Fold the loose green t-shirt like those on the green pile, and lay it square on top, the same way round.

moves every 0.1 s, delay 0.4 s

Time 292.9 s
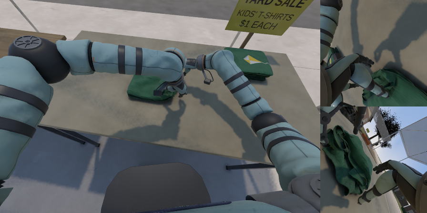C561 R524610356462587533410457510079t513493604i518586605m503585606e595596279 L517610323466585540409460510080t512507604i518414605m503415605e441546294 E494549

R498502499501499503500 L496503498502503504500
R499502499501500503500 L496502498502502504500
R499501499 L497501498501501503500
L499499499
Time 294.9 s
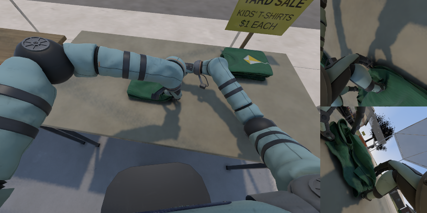C561 R521615357455582534414449508055t512506604i518576606m503572606e591601277 L512615323458578547417447515052t513492604i517427605m503428605e443547294 E494549

R496500500t501504500m500495500 L497500500i500505500m500505500
R497501500t501504501i500496500m500494500 L498500499t500496500i500505500m500505500
R497501499i500496500m500495500 L498500499t500496500i500505500m500505500
R497500499t501503500i500496500m500494500 L497500499t500496500i500505500m500505500
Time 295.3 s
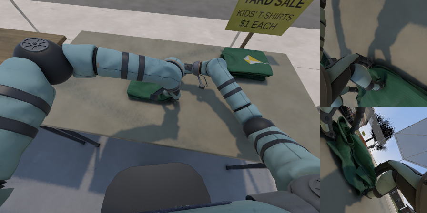C561 R520616357455582534414449508045t512511604i518572606m503567606e590601277 L511616323458578547417447515041t513487604i517432605m503434605e442547294 E494549

R497501499t501504500i500495500m500494500 L497500499t500496500i501505500m500505500
R497501499t501504500i500495500m500494500 L497500500t500496500i501506500m500505500
R497501500t501504500i500494500m500494500 L497501500t500496500i500506500m500505500
R497501500500500501500t501504500i500494500m500494500 L497501499t500496500i500506500m500505500
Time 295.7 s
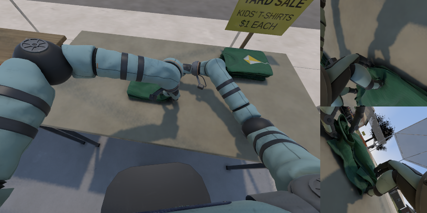C561 R519617357455582534414449508035t512517605i518568606m503560606e589601277 L510616323458578547417447515031t512483604i517438605m504440605e442548294 E494549

R497501499t501503500i500494499m500494499 L497500499t500495500i500506500m500505500
R497501499t501503500i500493499m500494499 L497500500t500495500i500506500m500505500
R497501499i500494500m500494500 L497500500t500495500i500506500m500505500
R496501500t501502500m500495500 L497500499t500495500i500507500m500505500
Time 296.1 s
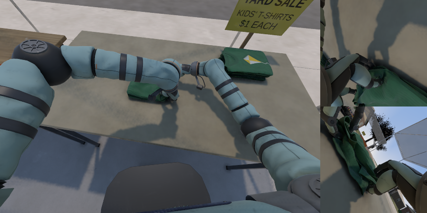C561 R518618357454582534414449508023t512522604i518562606m503553606e588602277 L509617323458578547417447515021t513479605i518445606m504446605e441548294 E494549

R496501500t501503501i500495500m500494500 L497501499t500494500i500507500m500506500
R497501500i500494500m500493500 L497501500t500493500i500508499m500506500
R497502500t501503500i500494499m500493499 L497500500t500497499i500509498m500507499
Rt501499500i500493500m500497499 Lm500507499
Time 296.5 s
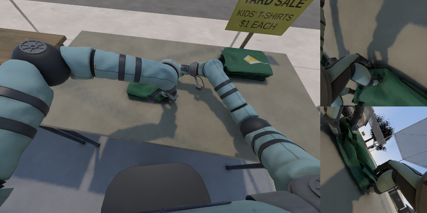C561 R517618357454582534415448508013t512526604i518555605m503548606e588602277 L508618324458578547417447515012t512475605i518451606m503451606e440549294 E494549

Ri500493500 L498500500t501493499i499504499
Ri500493499m501498498 Lt502477493i498511495m501506496
Ri500491498 Lt504463485i497519490m501509493
Rt502507498i499491497m501494497 Lt506455476i496526485m501513491
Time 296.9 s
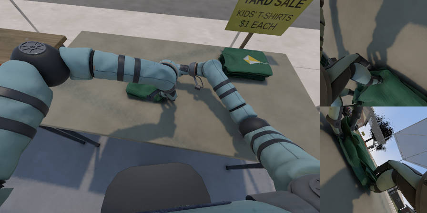C561 R516618358454582534415448508008t511527605i518551606m503545607e587602278 L508618324458578547417447515008t512477606i519457606m503456606e439549294 E494549

Rt503521493i498483493m501490495
Rt505533484i497475487m501485492
Rt506536480i497473484m501484491
Li496525485
Rt507536480i497473485m502483491 Lt506456476
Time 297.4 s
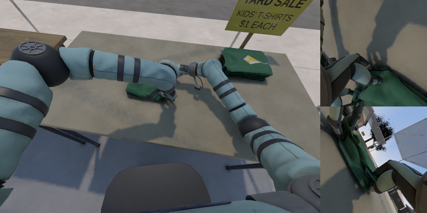C561 R516618358454582534415448508007t511526604i519547606m504545606e587602278 L507618324458578547417447514005t512475606i518459605m503457605e439549294 E494549

R500499499500500499500 L500497499500500499500
R499494499501501498500i497473485 L499493499500500498500
R498490500501501497500t507537479i497472484m502481490 L498490499500501497500m501514492
R497488499501501497500 L498488499501500497500
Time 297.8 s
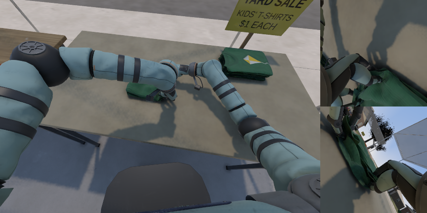C561 R516618358454582534415448508003t511529604i518545606m502545606e587602278 L508618324458578547417447514004t512475606i518459605m504457605e440549294 E494549

R497487499501501498500t506534482i497475486m502482490 L498487499501500498500m501514492
R498487499501501498500t505528488i498480490m501485492 L498488499500500498500i496526484
R498487499501501498500t504521493i498485494m501488494 L497488499500500498500
R497487499501501498500t504520493i498486494 L497488499500500497500
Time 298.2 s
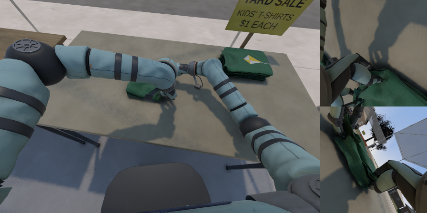C561 R516616357456582535414450509003t511529604i518543606m503545607e588601278 L507616324460579547415449515004t512474606i518459605m504457605e438548294 E494549

R497487499501501498500t503521493 L498488499500500497500
R498488499501502498500t503523492m498487494 L498488499501500498500
R498488498501501498500 L498488499501500498500
R497488498501501498500m497488494 L498488499500500498500
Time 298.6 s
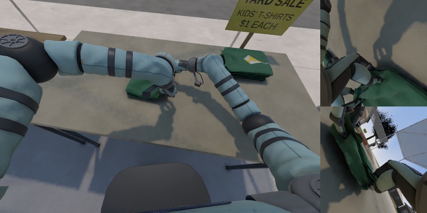C561 R515612357459583537412453510003t511528605i518543606m504544607e589599279 L507611324463580547414451514004t512474606i518459605m503457606e435545293 E494549

R497487499501501498500t503528489i495488494m497487493 L498489499500500498500
R498487500501501498500t503524492i495490495m497489494 L497489499500500497500
R497488499501501498500t503524492 L497488499500500497500
R497488499501501498500i497487494m500488494 L498488499501500498500
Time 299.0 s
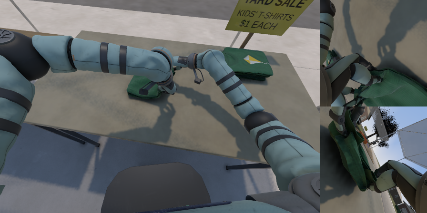C561 R514607357463584539411456511003t512525605i521539605m508543608e590597281 L506606324466581548412455514004t512474606i518459605m503457606e432543293 E494549

R498490499 L499491499
L499496499500500499500
L499498499
hold
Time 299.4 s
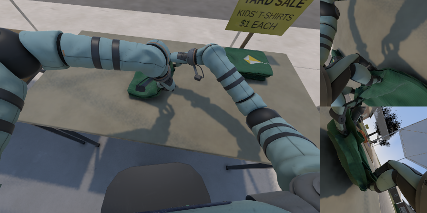C561 R513602358466585541410458512003t512526605i520541605m507543608e591594283 L505602324469582548410458514004t512474606i518459605m503457606e429541292 E494549

hold
hold
hold
R500499498
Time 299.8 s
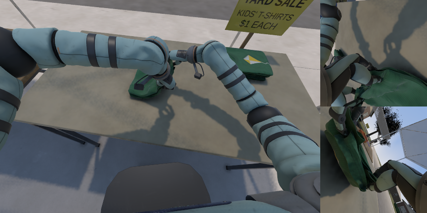C561 R513600358467585542410459512003t512526605i517541605m507543608e591593283 L505600324470582548410459514004t512474606i518459605m503457606e428540292 E494549

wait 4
R498495499501501499500 L498495499500499499500
R496491499501501498500 L497492499500499498500
R495489499 L496490499500500497500
R495488500500501498500 L496489500500500496500
R495486500500501498500 L495487500500499496500
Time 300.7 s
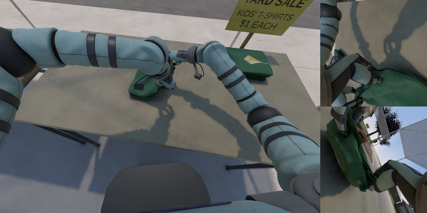C561 R513600358467585542410459512003t512526605i517541605m507543608e591593283 L505600324470582548410460513003t512474606i518459605m503457606e428540292 E494549

R494485500500501498500 L495486500500499496500
R494484500500501497500 L495484500500499495500e489494496
R494483500501501497500m497489494 L495483500500499494500
R493481500501501497500 L495482500500499494500
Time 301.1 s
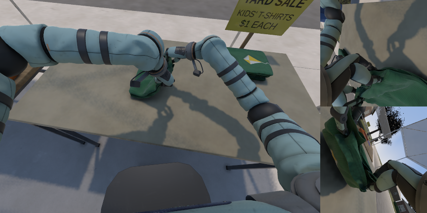C561 R512596358471586543409462514003t512526605i517541605m507543608e591590285 L504596324474584548408464513003t512474605i518458605m503457606e425539291 E494549

R493480500500501497500 L494482501500500495500
R494480501500501497500 L495481501500500494500
R494480501500501497500 L495480501500499493500
R495479501501501497500 L496480501500499493500
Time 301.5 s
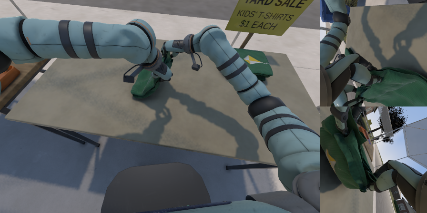C561 R509589359475586544407465515003t512526605i517541605m508543608e590586289 L502589325480586547405471511003t512474605i518458605m503457606e420537289 E494549

R495478501501501496500 L497480501500499494500
R496478502500501496500 L497479502501499494500
R498478502500501497500 L498479502501499493500
R498479502500501497500 L499480502501498493500
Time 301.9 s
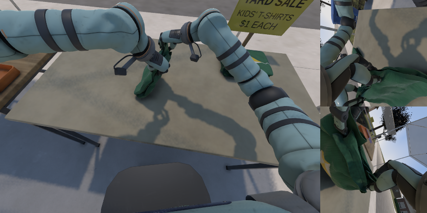C561 R507581359480587544406470516003t512526606i517541605m507542608e588579293 L500581326488587547402481510003t512474605i518458605m503457606e415535287 E494549

R498479502500501497500 L500481502502498494500
R499480502501501497500 L501481502502499494500
R500480502501501497500 L501481503501499494500
R500481503500501497500 L501482503501499495500
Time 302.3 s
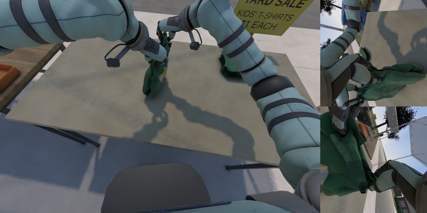C561 R506572361485588545405475518003t512526606i517541605m507542608e585572297 L499573327496588548401491509003t511474605i518458605m503457606e411534285 E494549

R501482503500501497500 L501483502501499495500
R501483502500501498500 L501484501501499495500
R501485501500501498500 L501486501501500496500
R500486501501501498500 L502487501502500496500
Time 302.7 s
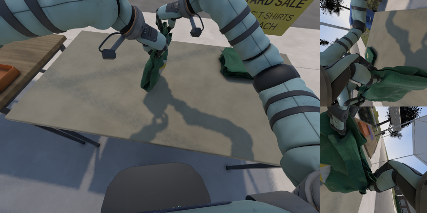C561 R506564363490589545404480519003t512525606i517541605m507542608e583564300 L500565329502587550400499506003t511474605i518458605m503457606e409533284 E494549

R501487501501501498500 L502488501501499496500
R501489501 L501489501501499497500
R501491501500500499500 L501491501501500498500
R500494500
